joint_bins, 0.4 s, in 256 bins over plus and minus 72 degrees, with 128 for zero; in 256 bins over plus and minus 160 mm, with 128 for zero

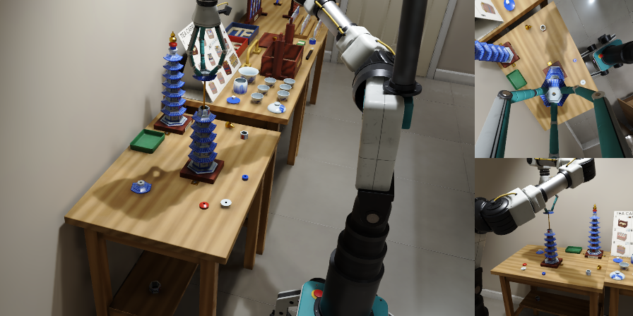R joints 127 43 -95 106 115 -100 -54, 557 -181 374, 1 -2 -100, -47 88 -2, 31, tips 0 -23 199, 20 11 200, -17 11 200. Torso joints 274. Base. Camera 152 1132 979, 18 -81 -55, -97 -25 6

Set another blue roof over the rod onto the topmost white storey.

119 132 121 138 118 140 131 23 128 128 128 128 128 128 128 128 128 128 128 128 128
